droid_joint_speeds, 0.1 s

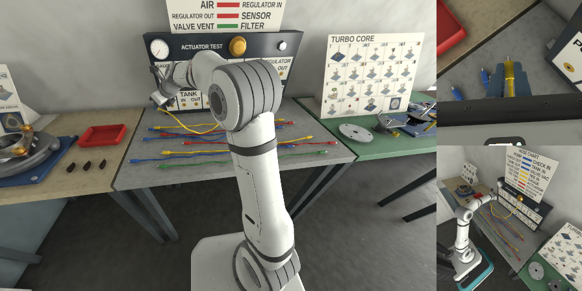R joints -22 21 85 36 40 -54, 652 335 942, 39 57 -72, 82 -57 0, 12. Torso joints 243. Base. Camera 5 138 1278, 72 -10 -69, -14 -99 0

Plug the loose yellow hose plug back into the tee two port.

[0.12, -0.58, 0.62, -0.23, -0.27, 0.42, 1.00, 0.000, 0.000, 0.000, 0.00]
